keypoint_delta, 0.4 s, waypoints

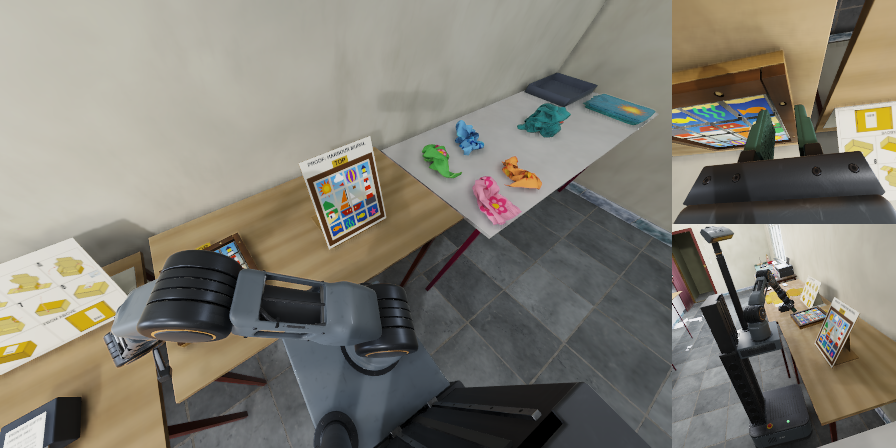R -469 689 152, -24 91 34, -81 1 -58, 27. Base. Camera 753, 0 80 60, 100 0 0

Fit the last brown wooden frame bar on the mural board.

R423493611557523419557523419 B500500500
